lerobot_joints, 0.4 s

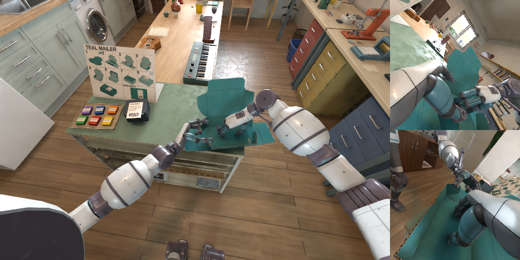R joints 49 35 -45 90 85 -79 -69, 606 -109 825, -1 6 -100, -22 97 6, 55, tips 21 20 153, 30 95 155, 6 96 155. L joints 13 32 -34 106 35 -1 77, 581 12 871, 27 -96 -11, -96 -27 -1, 61, tips 25 -2 154, 23 -113 155, 9 -55 93. Torso joints 537. Base. Head 8 55. Camera 137 11 1504, 57 8 -82, 14 -99 0
{"right_j1.pos": 48.6, "right_j2.pos": 35.1, "right_j3.pos": -44.9, "right_j4.pos": 90.3, "right_j5.pos": 85.1, "right_j6.pos": -78.7, "right_j7.pos": -69.3, "right_grip.pos": 46, "right_thumb_x.pos": 21.0, "right_thumb_y.pos": 20.2, "right_thumb_z.pos": 153.1, "right_index_x.pos": 29.9, "right_index_y.pos": 95.2, "right_index_z.pos": 154.5, "right_middle_x.pos": 6.1, "right_middle_y.pos": 95.8, "right_middle_z.pos": 154.7, "left_j1.pos": 12.9, "left_j2.pos": 31.9, "left_j3.pos": -34.0, "left_j4.pos": 106.0, "left_j5.pos": 34.6, "left_j6.pos": -1.0, "left_j7.pos": 76.8, "left_grip.pos": 51, "left_thumb_x.pos": 24.7, "left_thumb_y.pos": -2.0, "left_thumb_z.pos": 153.6, "left_index_x.pos": 23.3, "left_index_y.pos": -112.7, "left_index_z.pos": 154.8, "left_middle_x.pos": 8.6, "left_middle_y.pos": -54.7, "left_middle_z.pos": 92.7, "t1.pos": 537.3, "forward.pos": 0.0, "left.pos": 0.0, "turn_left.pos": 0.0, "pan.pos": 8.1, "tilt.pos": 55.1}

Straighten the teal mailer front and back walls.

{"right_j1.pos": 48.4, "right_j2.pos": 34.9, "right_j3.pos": -44.6, "right_j4.pos": 89.5, "right_j5.pos": 85.8, "right_j6.pos": -78.5, "right_j7.pos": -70.4, "right_grip.pos": 46, "right_thumb_x.pos": 21.3, "right_thumb_y.pos": 20.7, "right_thumb_z.pos": 153.4, "right_index_x.pos": 29.8, "right_index_y.pos": 95.0, "right_index_z.pos": 154.5, "right_middle_x.pos": 6.1, "right_middle_y.pos": 95.3, "right_middle_z.pos": 154.4, "left_j1.pos": 13.4, "left_j2.pos": 31.8, "left_j3.pos": -34.8, "left_j4.pos": 104.9, "left_j5.pos": 34.8, "left_j6.pos": -0.4, "left_j7.pos": 77.0, "left_grip.pos": 35, "left_thumb_x.pos": 21.4, "left_thumb_y.pos": -16.8, "left_thumb_z.pos": 152.9, "left_index_x.pos": 21.7, "left_index_y.pos": -98.3, "left_index_z.pos": 154.2, "left_middle_x.pos": 8.6, "left_middle_y.pos": -54.7, "left_middle_z.pos": 92.8, "t1.pos": 536.1, "forward.pos": 0.0, "left.pos": 0.0, "turn_left.pos": 0.0, "pan.pos": 8.0, "tilt.pos": 54.9}
